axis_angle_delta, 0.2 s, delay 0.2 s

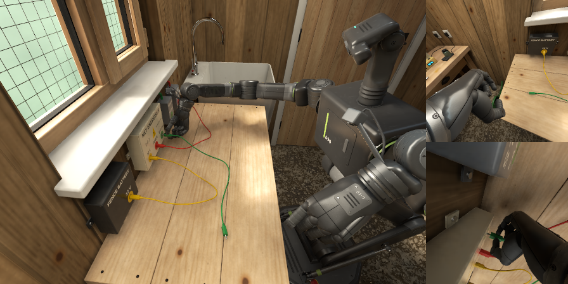R 698 -262 70, 58 74 -33, -9 -34 -93, 2, tips 18 34 106, 18 57 108, 7 45 62, -10 44 56, -22 42 50. L 408 302 262, 16 -34 -93, -91 -42 0, 13, tips 17 -27 107, 17 -66 107, 7 -43 74, -10 -40 66, -22 -39 59. Base. Camera 607 522 641, -11 -78 -62, -99 14 -1

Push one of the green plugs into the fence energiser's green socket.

right position: 0.1 -0.1 0.0; rotation: 0.05 -0.11 -0.99 0.1; gripper: 0.0; thumb: 0.4 2.5 -1.7; index: 0.6 -2.5 -2.2; middle: 0.0 0.0 0.0; ring: 0.0 -0.1 0.0; little: 0.1 0.0 0.0
left position: 0.0 0.0 0.0; rotation: -0.71 0.70 -0.12 0.1; gripper: 1.3; thumb: 0.0 0.0 0.0; index: 0.0 0.0 0.0; middle: 0.0 -0.1 -0.1; ring: 0.0 0.0 -0.1; little: 0.0 0.0 0.0
base: 0.0 0.0 0.0
